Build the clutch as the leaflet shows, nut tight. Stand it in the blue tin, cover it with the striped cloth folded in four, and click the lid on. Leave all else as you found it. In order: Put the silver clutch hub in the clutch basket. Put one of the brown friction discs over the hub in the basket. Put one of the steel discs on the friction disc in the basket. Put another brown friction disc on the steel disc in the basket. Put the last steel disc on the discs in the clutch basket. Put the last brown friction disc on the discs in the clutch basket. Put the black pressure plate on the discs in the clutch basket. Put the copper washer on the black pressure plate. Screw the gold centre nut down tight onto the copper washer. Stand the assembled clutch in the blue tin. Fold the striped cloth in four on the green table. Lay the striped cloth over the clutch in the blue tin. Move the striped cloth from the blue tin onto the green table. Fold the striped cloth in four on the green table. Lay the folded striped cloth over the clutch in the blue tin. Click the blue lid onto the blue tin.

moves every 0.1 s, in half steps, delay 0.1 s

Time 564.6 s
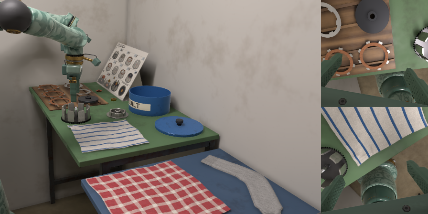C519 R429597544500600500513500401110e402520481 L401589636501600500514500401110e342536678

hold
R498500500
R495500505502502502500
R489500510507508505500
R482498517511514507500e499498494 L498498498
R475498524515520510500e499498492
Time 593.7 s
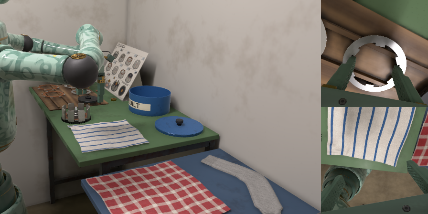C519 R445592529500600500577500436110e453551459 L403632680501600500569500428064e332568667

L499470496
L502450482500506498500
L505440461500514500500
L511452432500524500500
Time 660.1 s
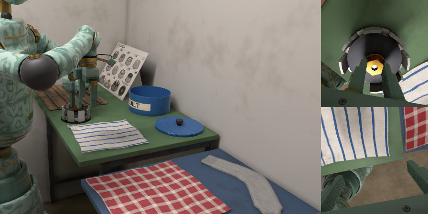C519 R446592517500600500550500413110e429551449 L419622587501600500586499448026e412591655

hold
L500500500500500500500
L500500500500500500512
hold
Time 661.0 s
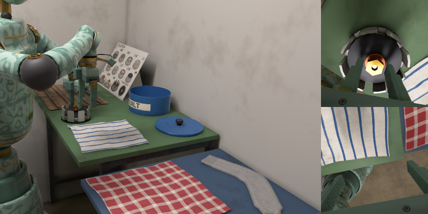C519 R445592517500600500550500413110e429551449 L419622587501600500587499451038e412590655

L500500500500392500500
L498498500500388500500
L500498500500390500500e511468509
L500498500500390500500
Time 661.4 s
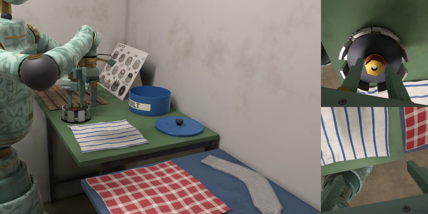C519 R446592518500600500550500413110e429551449 L419622587501600500597499524038e415584657

L498500500500388500500
L498498500500388500500e509470507
L498498500500388500500
L500498500500388500500
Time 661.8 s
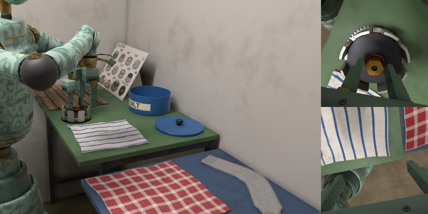C519 R445592517500600500550500413110e429551449 L418622587501600500550500587038e417577658

L500498500500388500500e507472505
L500498500500388500500
L498500498500388500500
L498500498500388500500e508474499
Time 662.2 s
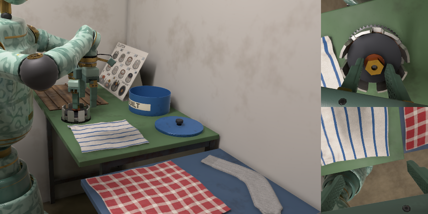C519 R445592518500600500550500413110e429551449 L419622587501600500462500593038e418571659

L500498500500388500500
L500498500500388500500
L500498500500388500500e506476499
L498498500500388500500
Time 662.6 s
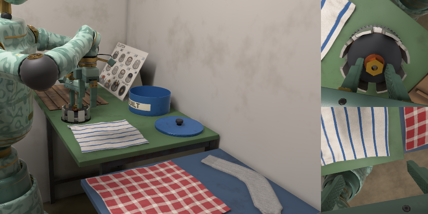C519 R445592518500600500550500413110e429551449 L419622587501600500411501546038e420566659

L498498500500388502500
L498500500500388502500
L500500500500388500500e504478497
L500498500500388500500
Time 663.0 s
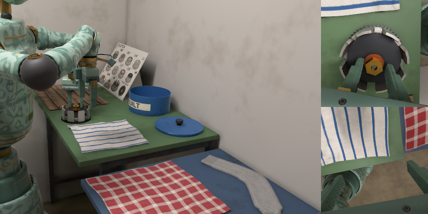C519 R445592517500600500550500413110e429551449 L419622587501600500405501468038e421560659

L500498498500388500500
L498498500500388500500
L498498500500388500500e503478496
L498498500500396500500
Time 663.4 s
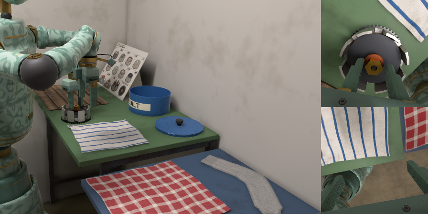C519 R446592517500600500550500413110e429551449 L419622587501600500457501410038e422555658

L498500500500432500500
hold
hold
hold
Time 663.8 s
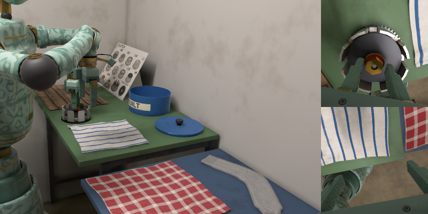C519 R445592517500600500550500413110e429551449 L419622587501600500496501400038e422553657

L500500500500500500462
hold
hold
hold
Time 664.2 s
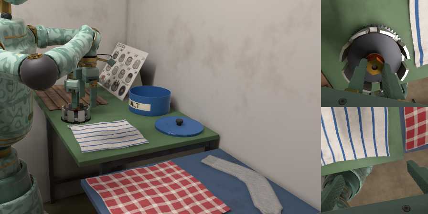C519 R445592518500600500550500413110e429551449 L419622587501600501496501400026e422553657

L500500498500524500500
L500500498500564500500
L500500498500596500500e497528504
L500500498500608500500
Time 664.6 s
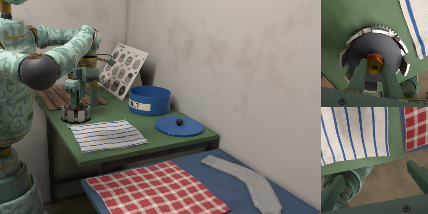C519 R445592518500600500550500413110e429551449 L419622587501600501459501409026e422556658

L500500500500610500500
L500500498500610500500
L500500498500608500500
L500500498500608500500e494528503
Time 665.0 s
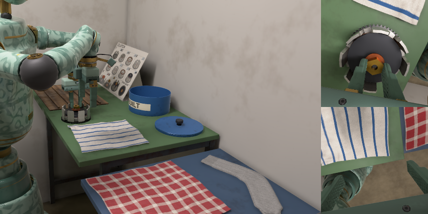C519 R446592518500600500550500413110e429551449 L419622587501600500404501473026e421560658

L498500498500608500500
L498500498500608500500
L498500498500608502500
L498500498500610500500e494530501
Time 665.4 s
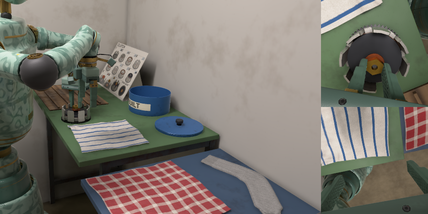C519 R446592518500600500550500413110e429551449 L419622587501600500408501539026e420565659

L498500498500610500500
L498500500500608500500
L498500500500608500500e494530499
L498500500500608500500
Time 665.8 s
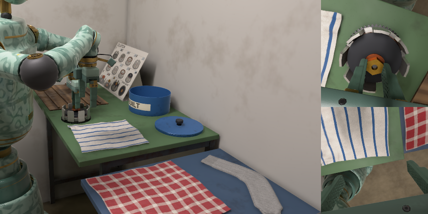C519 R446592517500600500550500413110e429551449 L419622587501600500462500593026e418571659

L498500500500608500500
L498500500500608500500e491530495
L498500500500608500500
L498500500500608500500
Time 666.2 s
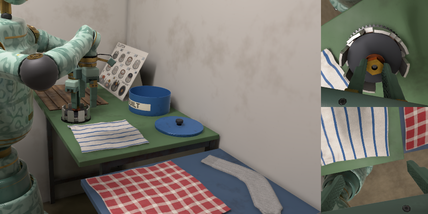C519 R446592517500600500550500413110e429551449 L419622587501600500538499593026e417577658

L498500500500608500500e489530495
L498500500500608500500
L498500500500608500500
L498500500500608500500e489532493
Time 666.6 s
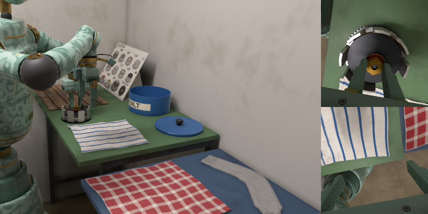C519 R446592517500600500550500413110e429551449 L419622587501600500592499540026e415583657

L498500500500608500500
L498500500500608500500
L498500500500608500500e487534490
L500500500500608500500
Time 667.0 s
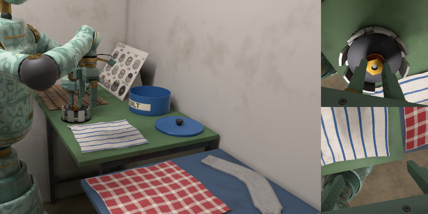C519 R446592517500600500550500413110e429551449 L419622587501600500593499464026e412589655

L500500500500586500500
L500500500500544500500
hold
hold
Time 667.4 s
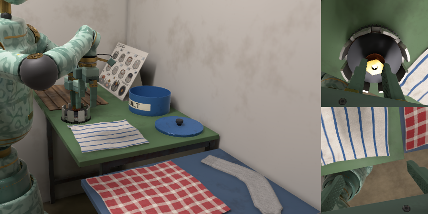C519 R445592518500600500550500413110e429551449 L419622587501600500572500431026e411592654

L500500500500498500512
hold
L500500500500500500500
hold
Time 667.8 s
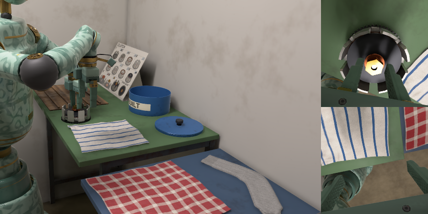C519 R446592517500600500550500413110e429551449 L419622587501600500573500431038e411592654

L498498500500492500500
L498498500500456500500
L500500500500414500500e509480507
L500500500500392500500
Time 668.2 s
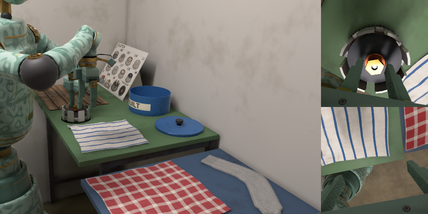C519 R446592517500600500550500413110e429551449 L419622587501600500590500456038e412590655

L498498500500388500500
L498498500500388500500e511468509
L500498500500388500500
L500500500500388500500
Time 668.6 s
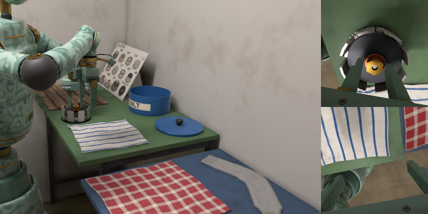C519 R445592517500600500550500413110e429551449 L419622587501600500594499535038e415583657

L500498500500388500500e509470507
L498498500500388500500
L498498500500388500500
L498500500500388500500e508472503
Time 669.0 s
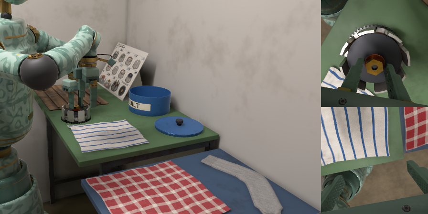C519 R445592517500600500550500413110e429551449 L419622587501600500540499592038e417577658

L500500498500388500500
L500498498500388500500
L500498500500388500500e506474501
L498498500500388500500
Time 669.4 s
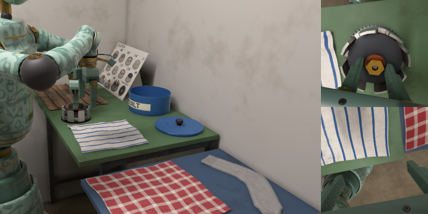C519 R446592517500600500550500413110e429551449 L419622587501600500461500592038e418571659

L498500500500388500500
L498498500500388500500
L500498500500388500500e506476499
L500498500500390502500
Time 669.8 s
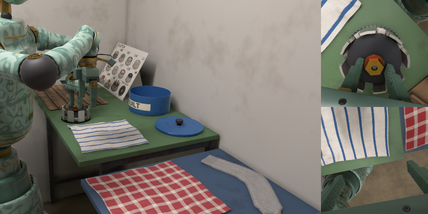C519 R446592517500600500550500413110e429551449 L419622587501600500407501536038e420565659

L500500500500388502500
L498500498500388500500
L498498498500388500500e504478499
L498498500500388500500
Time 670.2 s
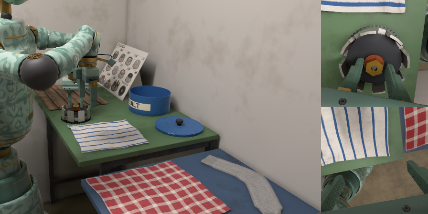C519 R446592517500600500550500413110e429551449 L419622587501600500409501458038e421560658

L500498500500388500500
L500500500500388500500
L500500500500396500500e503480496
L498498500500432500500
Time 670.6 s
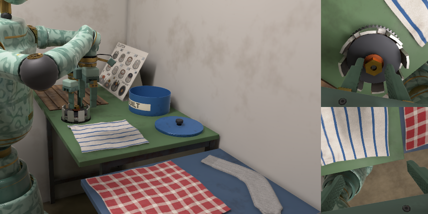C519 R446592517500600500550500413110e429551449 L419622587501600500466501406038e422555658

L498498500
L500498500500496500500
L500500500
hold
L498500500500500500462
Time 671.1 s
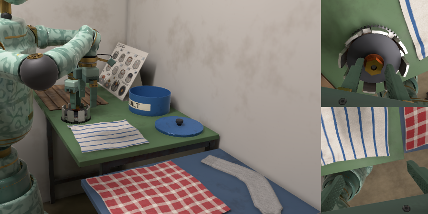C519 R446592517500600500550500413110e429551449 L419622587501600500477501403038e422554658

hold
hold
hold
L500498498500508500500
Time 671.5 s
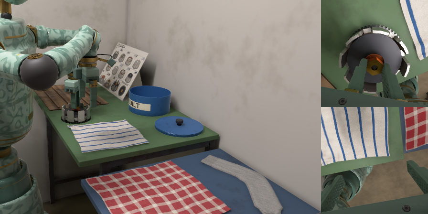C519 R446592518500600500550500413110e429551449 L419622587501600500477501403026e422554658

L500498500500546500500
L500498500500586500500
L500498500500608500500e495528505
L500498500500612500500
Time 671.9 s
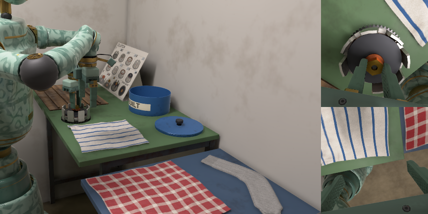C519 R446592517500600500550500413110e429551449 L419622587501600500433501426026e421558658

L500498500500612500500
L500498500500612500500
L500498500500612500500e494528503
L500498500500614500500
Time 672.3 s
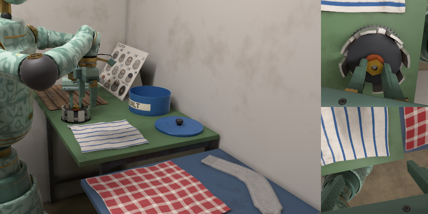C519 R445592517500600500550500413110e429551449 L419622587501600500400501497026e420563659

L500498500500612500500
L498498498500612500500
L498498498500614500500
L498498500500612500500e492530499
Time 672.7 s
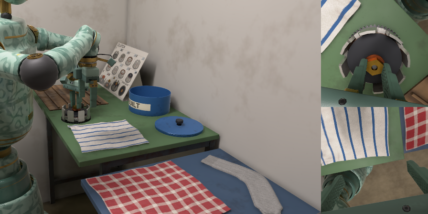C519 R446592518500600500550500413110e429551449 L419622587501600500429500571026e419568659

L498500500500612500500
L498500500500612500500
L500500500500612500500
L500500498500614500500e494532497
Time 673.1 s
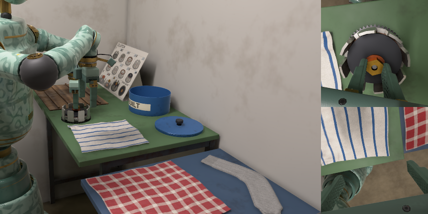C519 R446592517500600500550500413110e429551449 L419622587501600500502500600026e418574659

L500500500500614500500
L498498500500612500500
L498498500500612500500e489532493
L498500498500612500500
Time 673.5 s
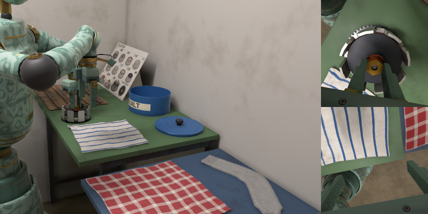C519 R446592517500600500550500413110e429551449 L419623587501600500574499568026e416580658

L500500498500612500500
L500500498500612500500
L498500498500612500500e487534492
L498500500500612500500
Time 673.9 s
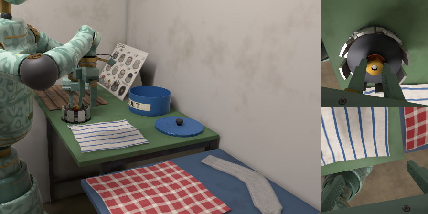C519 R446592518500600500550500413110e429551449 L419623587501600500600499494026e413587656

L498500498500614500500
L498500498500606500500e488532487
L500500498500568500500
hold
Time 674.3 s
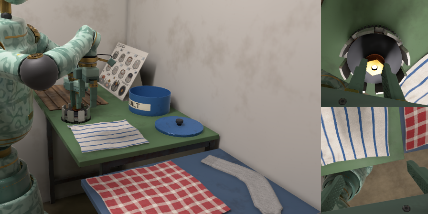C519 R446592518500600500550500413110e429551449 L419623587501600501573500432026e411592654

L500500498500504500500
hold
L498500498500500500512
hold
